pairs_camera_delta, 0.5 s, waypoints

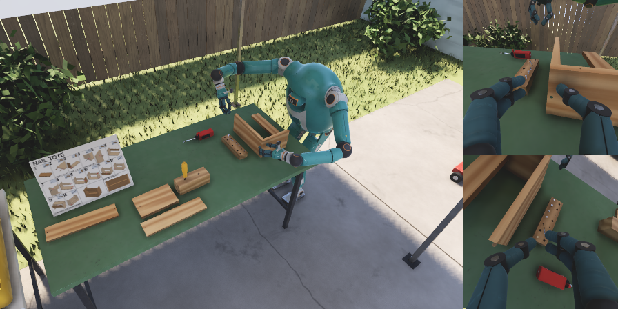R -24 -275 1986, 30 93 21, -46 33 -82, 13, tips 0 -16 145, 12 15 147, -12 15 147. L 197 -43 1881, -67 -32 67, 73 -40 55, 49, tips 0 33 145, 12 -33 146, -12 -33 146. Base. Camera 1359, 5 -73 -68

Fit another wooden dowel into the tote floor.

R: position x=+0 y=+40 z=-10 rotation rx=+7.3 ry=-17.7 rz=+7.3 grip=+1 thumb thumb_x=+0 thumb_y=+0 thumb_z=+0 index index_x=+0 index_y=+0 index_z=+0 middle middle_x=+0 middle_y=+0 middle_z=+0 | L: position x=+0 y=+0 z=+0 grip=+1 thumb thumb_x=+0 thumb_y=+0 thumb_z=+0 index index_x=+0 index_y=-1 index_z=+0 middle middle_x=+0 middle_y=+0 middle_z=+0 | base forward=+0 left=+0 turn_left=+0.0
